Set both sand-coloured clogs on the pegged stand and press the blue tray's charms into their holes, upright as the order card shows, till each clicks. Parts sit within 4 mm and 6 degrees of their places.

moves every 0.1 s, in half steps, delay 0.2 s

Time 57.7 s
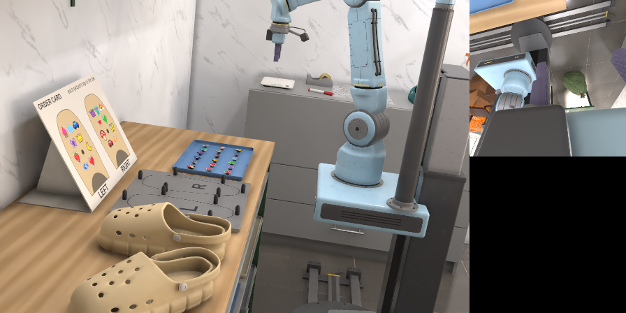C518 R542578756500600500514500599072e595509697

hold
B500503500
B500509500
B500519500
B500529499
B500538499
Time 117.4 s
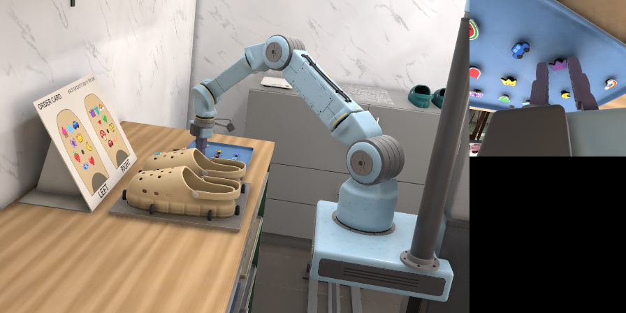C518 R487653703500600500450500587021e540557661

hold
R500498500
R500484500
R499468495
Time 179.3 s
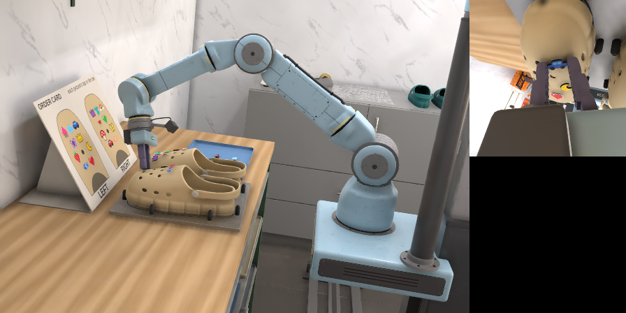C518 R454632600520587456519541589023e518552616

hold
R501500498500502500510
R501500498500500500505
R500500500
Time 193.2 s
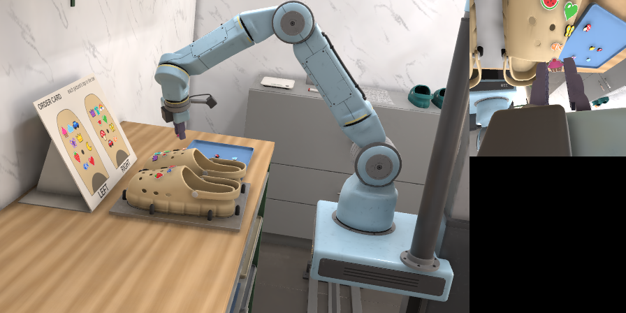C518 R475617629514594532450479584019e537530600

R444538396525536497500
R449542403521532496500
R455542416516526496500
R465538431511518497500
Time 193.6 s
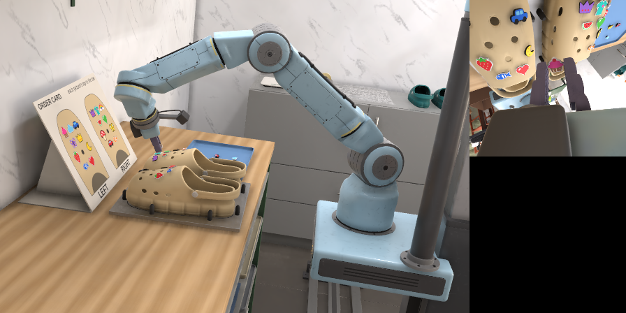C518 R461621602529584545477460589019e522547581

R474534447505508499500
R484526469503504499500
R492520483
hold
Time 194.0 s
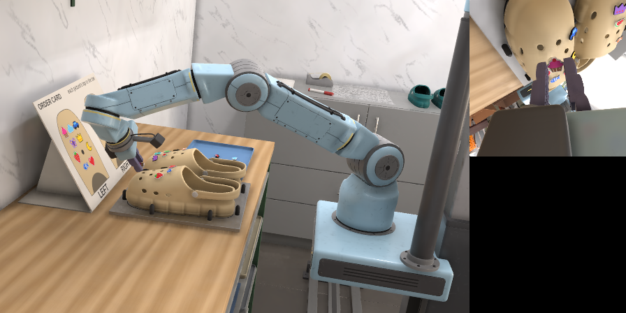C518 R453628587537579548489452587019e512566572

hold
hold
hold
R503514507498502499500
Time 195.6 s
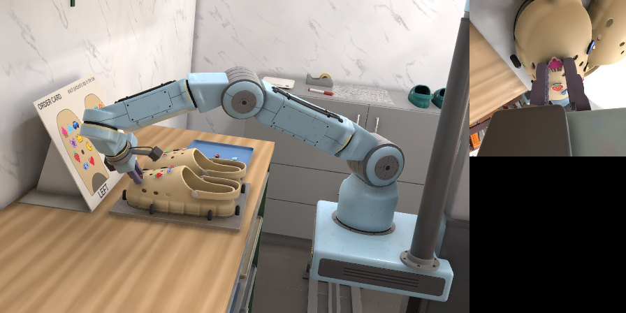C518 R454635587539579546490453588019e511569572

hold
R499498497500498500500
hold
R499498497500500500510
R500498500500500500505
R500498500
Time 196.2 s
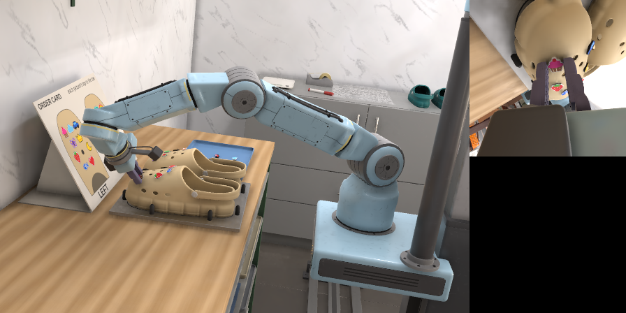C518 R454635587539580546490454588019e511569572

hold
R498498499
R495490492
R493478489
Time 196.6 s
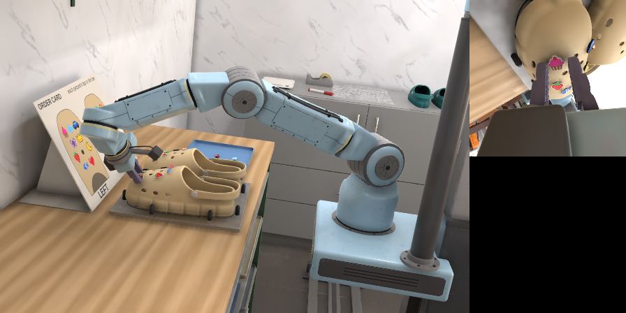C518 R453635587539580546490454588024e511569572

R503466507500498500500
R519456538498494499497
R534456570493488500500
R545462591488480500500
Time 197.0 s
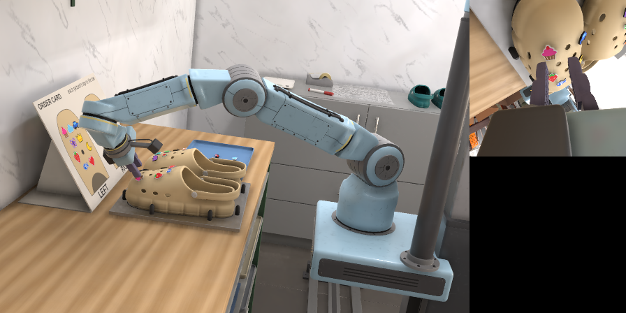C518 R454630587538580547489454588024e511567572

R553468598484474500500e554398568
R555470602483468501500
R554474603480466502500
R554480603480466502500
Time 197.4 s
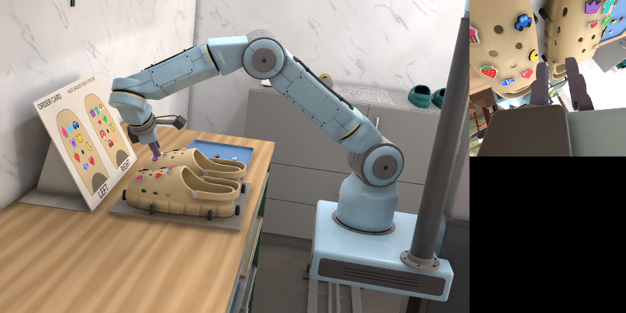C518 R464622607531584544474462589021e521547583

R556486604481466500500
R557492605481464500500
R556500604480466502500
R556508607480466502500
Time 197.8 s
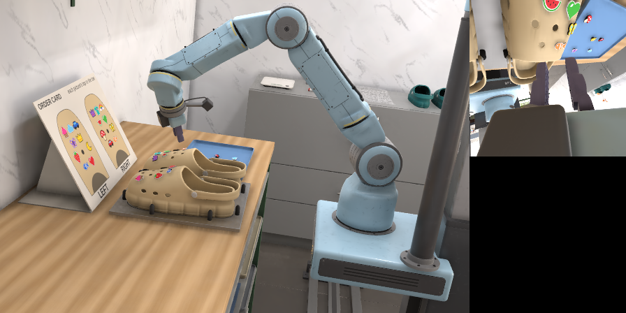C518 R476618629519590538452475584021e534531598

R557516603481466500500
R557522603481466500500
R555528602480466502500
R554534599480466502500
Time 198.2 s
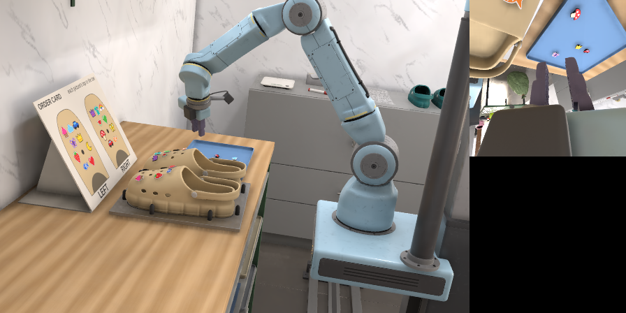C518 R488620652510596528431486572021e545524613

R555542597481466500500
R554546596481466500500
R554550596480466502500
R553550593480466502500
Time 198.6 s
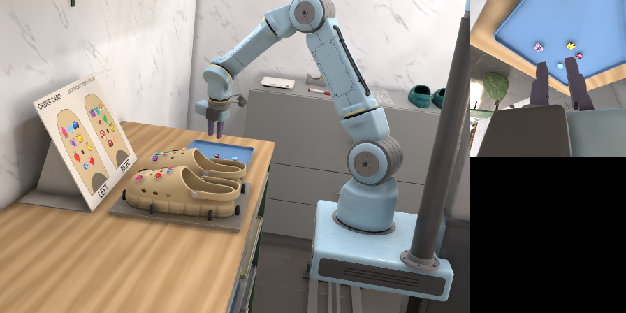C518 R499627670504598517417494556021e552525631

R553556593483470501500
R549558589487478502500
R538554565493488500500
R523546540497494501500
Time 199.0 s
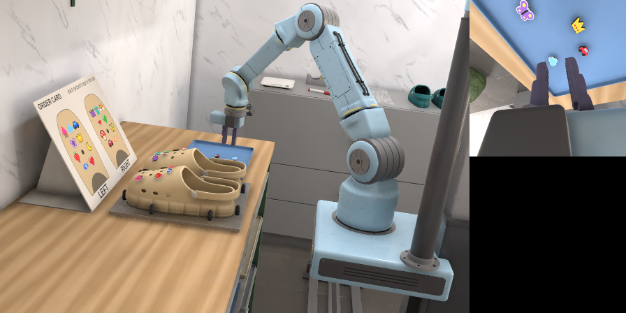C518 R512640693500600502405500533021e559533652

R510528518500498500500
hold
hold
R500500500
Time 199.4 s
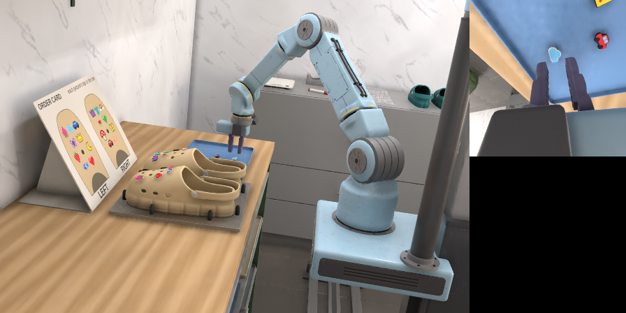C518 R516648701500600500404500529021e561540662

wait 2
R500512500
R500524500
R500526500
R500520500500498500500
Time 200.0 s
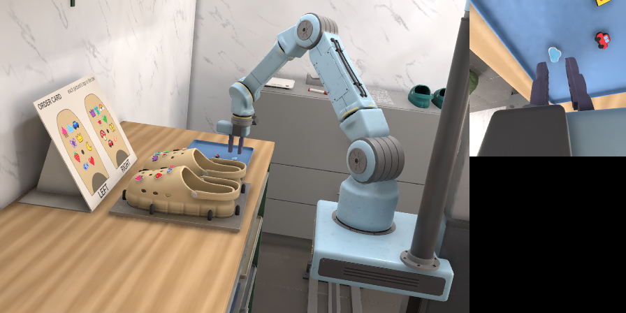C518 R516649701500600500404500529021e561541663

R497512501
R497504501500500500479
hold
hold
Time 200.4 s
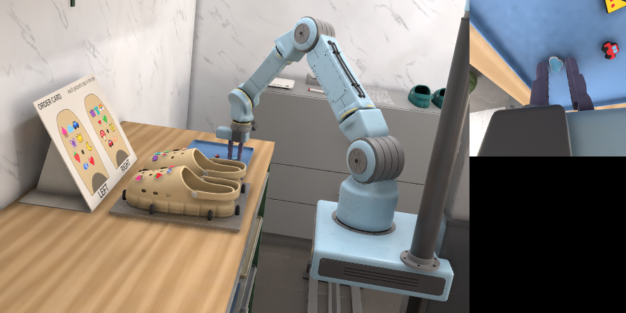C518 R516654701500600500404500528021e559543664

hold
hold
hold
R499498502
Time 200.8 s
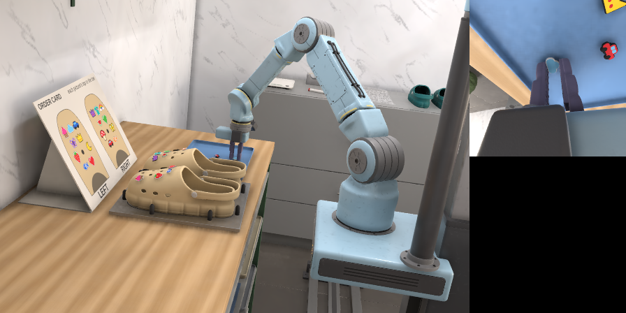C518 R516654701500600500404500528014e559543664

R499484502
R496470495
R484458472
R470454446
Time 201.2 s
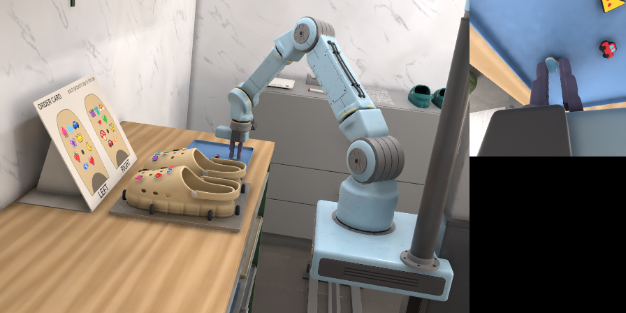C518 R516652701500600500404500528014e560543664

R456450426499498497500
R449450415499496495500
R445452406498494492500
R445454406498494492500
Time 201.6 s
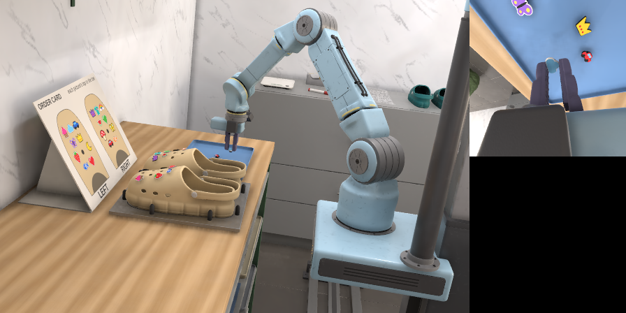C518 R510642691501600500404501528014e558536656

R444456405499494495500
R444458405499494495500
R444462405497494493500
R442464403497494493500
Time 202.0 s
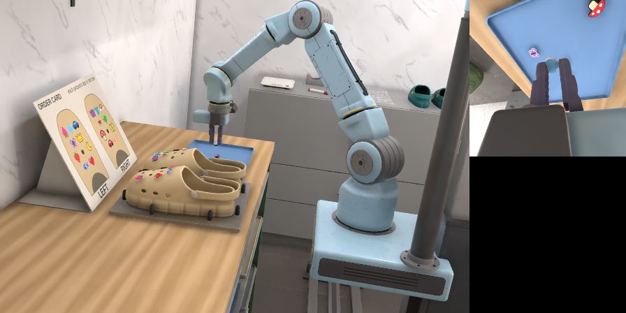C518 R498632671506600499403506523014e553531643

R443470402500494493500
R441474401500496493500
R441480401499496495500
R441484401499494495500
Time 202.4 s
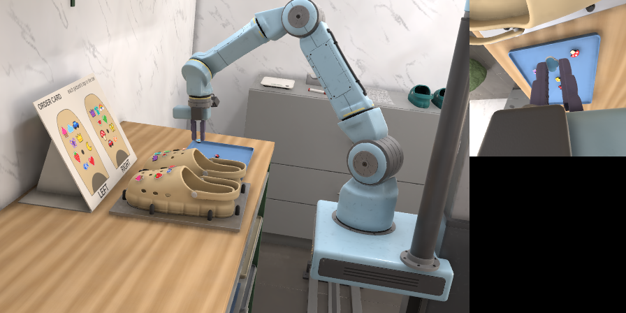C518 R485624650511599498402511519014e546530633

R440490398499494495500
R440496398497494493500
R442500399497494493500
R441502401499494495500
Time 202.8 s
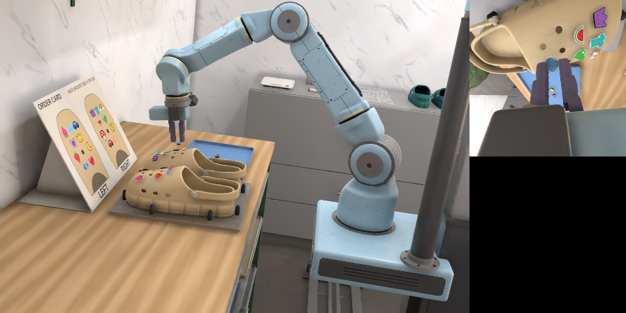C518 R472621628515599498402516515014e537533623

R448506409500496496500
R457510420499498497500
R469516436499498497500
R478520456
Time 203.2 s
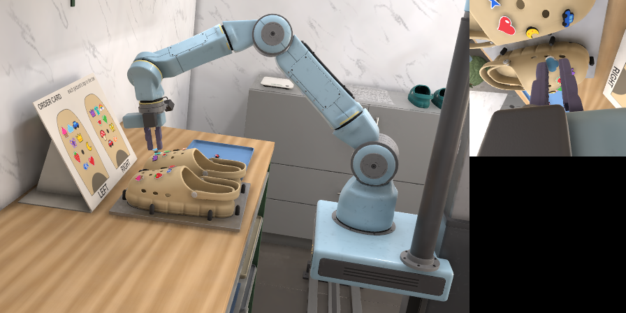C518 R460621607520598498403520511014e526541614

R488520474
R496516488
R499510497
hold
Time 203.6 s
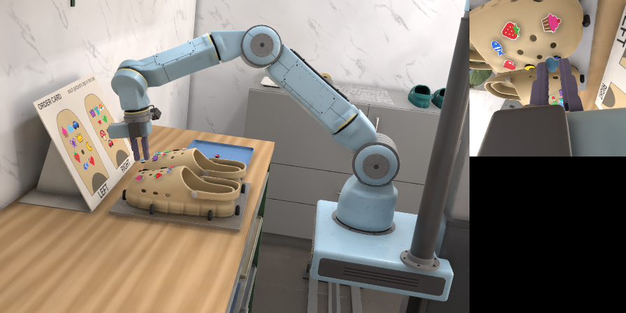C518 R455625597522598498403522510014e520547608

hold
hold
hold
R500510496496502502500
R501520494495504504500
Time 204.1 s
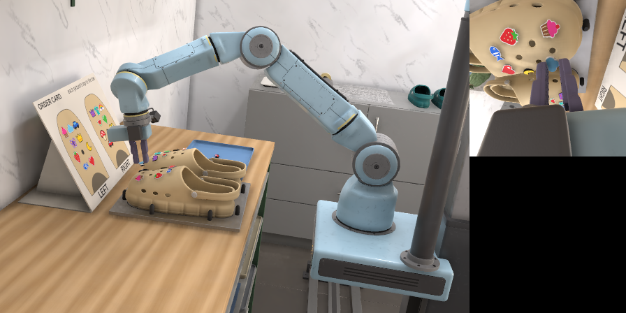C518 R455626596521598498403521510014e520548608

R502524497496502502500
R503520499
R503518499
R503518499
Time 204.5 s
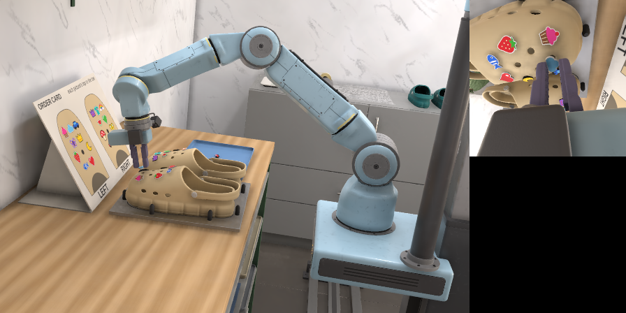C518 R455629595520598495403520511014e520548609

R504522498
R504524498
R504520498
R504518498
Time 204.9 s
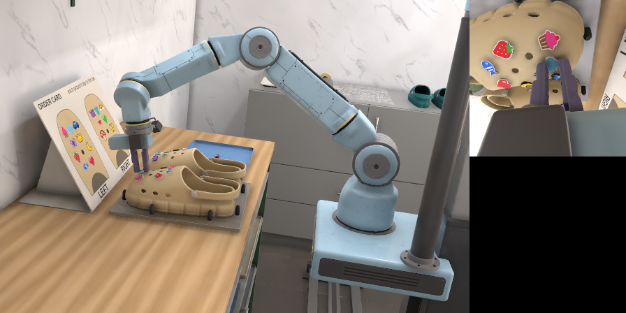C518 R455632595519598495403520511014e519549610

R501506498
R498496499
R498492499
hold
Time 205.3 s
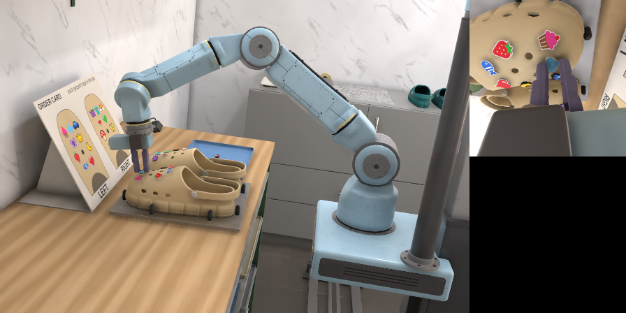C518 R455632595519598495403519511014e519548610

R498494499
hold
hold
R500500500
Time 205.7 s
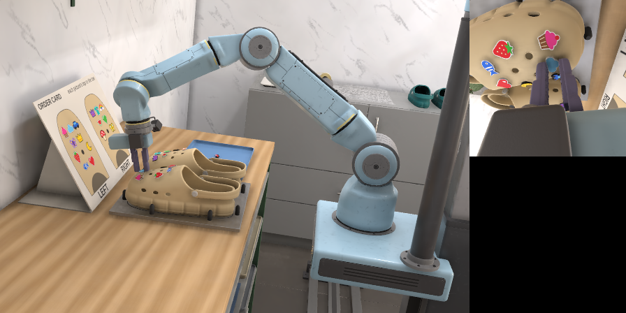C518 R455631595520598495403520511014e519549609

R502502501500502500500
hold
R500500500500500500510
R503500499500500500505
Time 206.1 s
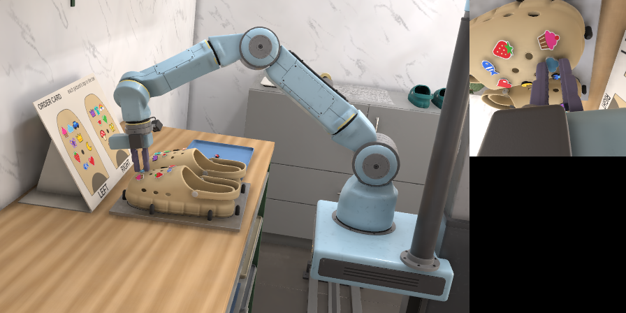C518 R456631595520598495403520511014e519548609

hold
R500500500
R499498502
R499486502
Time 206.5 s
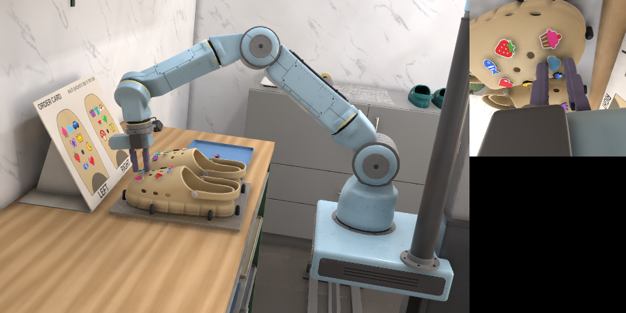C518 R456632595520598495403520511019e520548609

R501472505500500500509
R512470531500504500500
R525474562500512500500
R541478591503528502500
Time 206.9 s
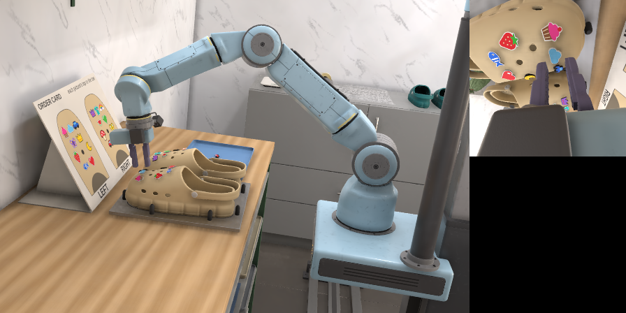C518 R456628596519598495403520512025e521547609

R547482604505544503500
R550488610507552504500
R549494615507556504500
R552500614507558504500
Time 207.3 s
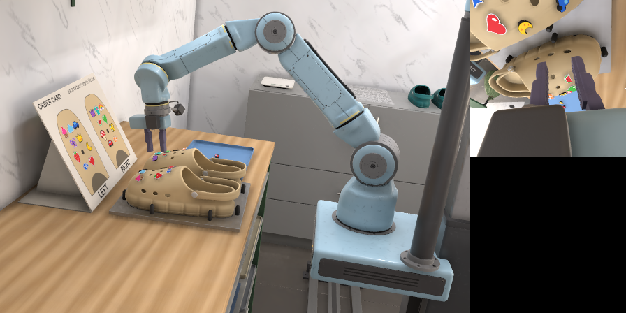C518 R465623616516598493408518536028e529539617

R551506613507556504500
R549514612507556504500
R548522609507556504500
R550530610509556505500
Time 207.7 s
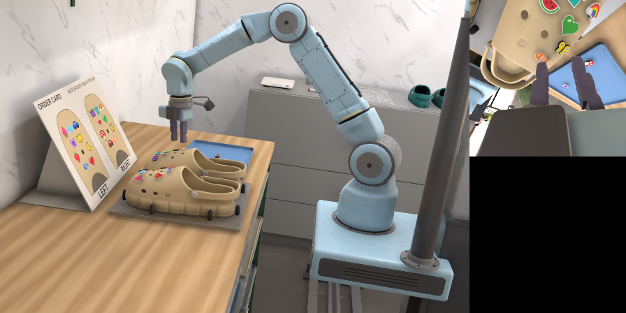C518 R476624641510599493431512571028e539533626

R548536609509556505500
R547542606507556504500
R546548605507556504500
R545554603507552504500
